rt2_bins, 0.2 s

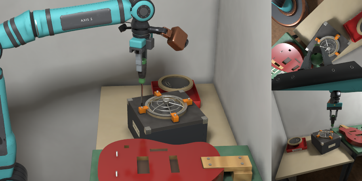R 553 -233 1101, -1 0 -100, 86 50 -1, 31. Base. Camera -357 -1456 1814, 52 72 -47, 81 -59 -2

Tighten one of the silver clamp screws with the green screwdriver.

0 129 128 128 128 129 212 203 128 128 128
